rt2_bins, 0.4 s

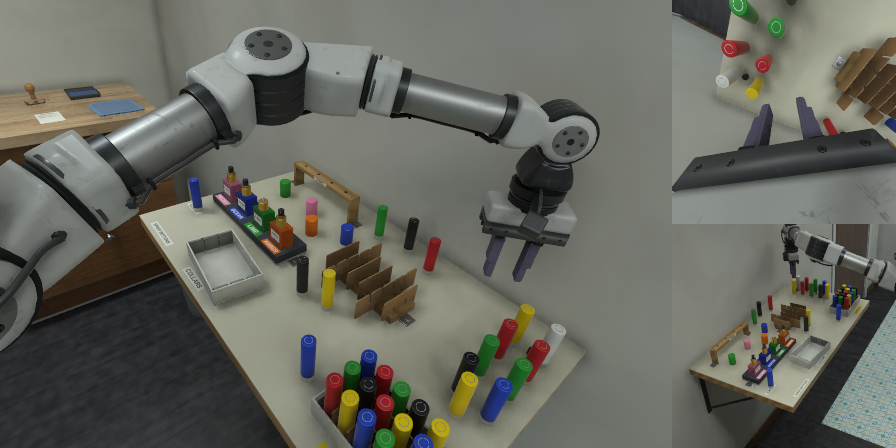R 834 -201 146, 0 0 -100, -61 79 0, 34. Base. Camera 323 -357 521, 57 60 -56, 76 -65 7

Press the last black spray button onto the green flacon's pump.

0 140 98 126 128 128 186 177 128 128 128
